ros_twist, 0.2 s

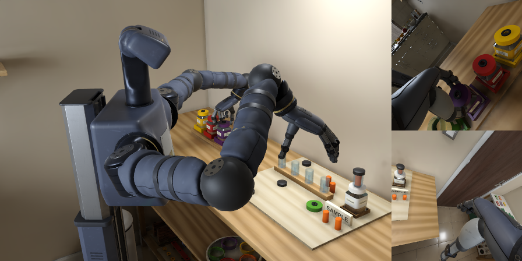R 487 -149 389, 0 0 -100, 100 0 0, 96, tips 15 -12 123, 21 106 124, 4 106 125, -13 107 122, -28 104 102. L 257 742 118, 0 0 -100, 97 23 0, 47, tips 15 -15 124, 24 -78 125, 6 -77 124, -9 -40 61, -21 -39 55. Base. Camera 323 -1098 857, -10 92 -39, 99 9 -5

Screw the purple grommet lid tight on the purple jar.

right_twist: {linear: {x: 0.000, y: 0.000, z: 0.000}, angular: {x: 0.00, y: 0.00, z: 0.00}}
right_gripper: {position: 0.096}
right_thumb: {thumb_x: 0.000, thumb_y: 0.000, thumb_z: 0.000}
right_index: {index_x: 0.000, index_y: 0.000, index_z: 0.000}
right_middle: {middle_x: 0.000, middle_y: 0.000, middle_z: 0.000}
right_ring: {ring_x: 0.000, ring_y: 0.000, ring_z: 0.000}
right_little: {little_x: 0.000, little_y: 0.000, little_z: 0.000}
left_twist: {linear: {x: -0.003, y: 0.005, z: -0.006}, angular: {x: 0.00, y: 0.00, z: -1.78}}
left_gripper: {position: 0.033}
left_thumb: {thumb_x: 0.000, thumb_y: 0.000, thumb_z: 0.000}
left_index: {index_x: 0.000, index_y: 0.000, index_z: 0.000}
left_middle: {middle_x: 0.000, middle_y: 0.000, middle_z: 0.000}
left_ring: {ring_x: 0.000, ring_y: 0.000, ring_z: -0.009}
left_little: {little_x: -0.002, little_y: 0.000, little_z: -0.008}
cmd_vel: {linear: {x: 0.000, y: 0.000}, angular: {z: 0.00}}
